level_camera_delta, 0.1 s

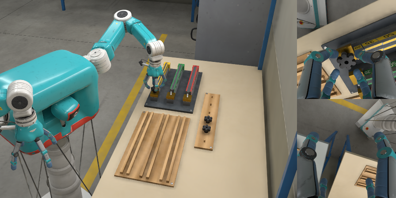R -354 727 769, 0 100 0, 64 1 77, 126, tips 0 -73 123, 72 0 123, 0 72 123, -72 0 123. L 29 920 1464, 0 100 1, -14 -1 99, 46, tips 0 30 123, 30 0 123, 0 -30 123, -30 0 123. Base. Camera 1871, 0 56 83, 100 0 0

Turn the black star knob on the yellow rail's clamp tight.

R500500500 L500503500500484500501t500500500i501500500m500500500r500500499 B500500500
